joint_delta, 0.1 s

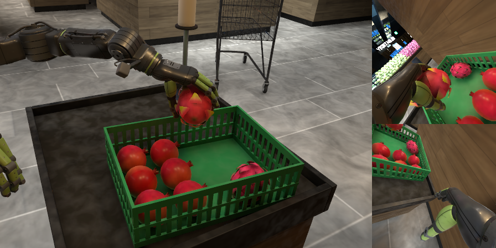R joints 110 14 -85 101 -106 93 -94, 466 30 186, 0 0 -100, 100 0 0, 96, tips 15 -12 123, 21 106 124, 4 106 125, -13 107 122, -28 104 102. L joints 100 44 -91 58 65 -45 30, 735 390 185, 37 8 -93, -92 -11 -38, 89, tips 14 0 126, 21 -108 121, 4 -100 125, -12 -101 122, -28 -103 103. Torso joints 201. Camera 908 -287 563, -23 82 -52, 96 29 4

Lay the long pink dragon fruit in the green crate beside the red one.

R500500501501501500500500 L482396487336498537489485t499466500i499514504m501520500r500503500l500500500
